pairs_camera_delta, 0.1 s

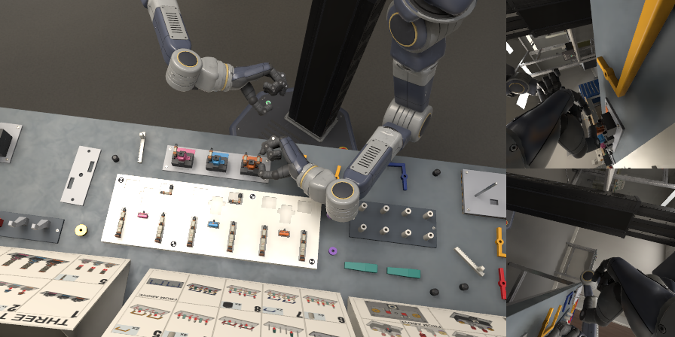R 62 -152 1036, 69 67 27, 62 -74 25, 19, tips 16 23 107, 17 71 108, 6 44 74, -10 40 66, -21 39 60. L 11 -22 1036, -90 7 43, -10 93 -35, 12, tips 16 -28 107, 18 -65 108, 6 -45 63, -10 -43 56, -22 -42 51. Base. Camera 1006, 2 -35 -93

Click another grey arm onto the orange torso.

R: position x=+0 y=+0 z=+0 rotation rx=+0.1 ry=+0.0 rz=+0.0 grip=+1 thumb thumb_x=+0 thumb_y=+0 thumb_z=+0 index index_x=+0 index_y=+0 index_z=+0 middle middle_x=+0 middle_y=+0 middle_z=-1 ring ring_x=+0 ring_y=+1 ring_z=-1 little little_x=+0 little_y=+0 little_z=+0 | L: position x=+0 y=+1 z=+1 rotation rx=+0.0 ry=+0.2 rz=-0.1 grip=-12 thumb thumb_x=+3 thumb_y=-7 thumb_z=-3 index index_x=+1 index_y=+9 index_z=-4 middle middle_x=+0 middle_y=+0 middle_z=+1 ring ring_x=+0 ring_y=+0 ring_z=+0 little little_x=+1 little_y=+0 little_z=+1 | base forward=+0 left=+0 turn_left=+0.0
